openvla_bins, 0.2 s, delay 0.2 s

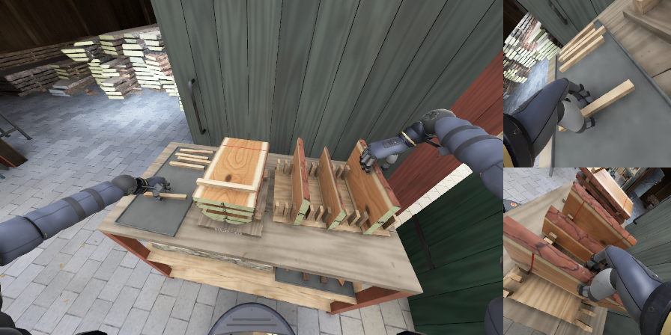R 458 12 636, 9 71 70, -99 -3 15, 24, tips 15 22 124, 21 61 126, 4 61 126, -13 61 122, -27 63 109. L -401 125 769, 0 71 71, -8 70 -71, 28, tips 15 -25 124, 24 -68 125, 6 -68 126, -10 -40 66, -21 -39 59. Base. Head 0 45. Camera 1497, 0 -71 -71

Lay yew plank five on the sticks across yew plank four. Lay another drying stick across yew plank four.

128 128 128 128 128 128 12 130 151 119 127 118 123 128 124 125 129 126 127 128 124 128 128 128 128 128 128 128 31 128 126 128 128 131 128 128 132 128 128 128 128 128 128 128 128 128 128 128 128
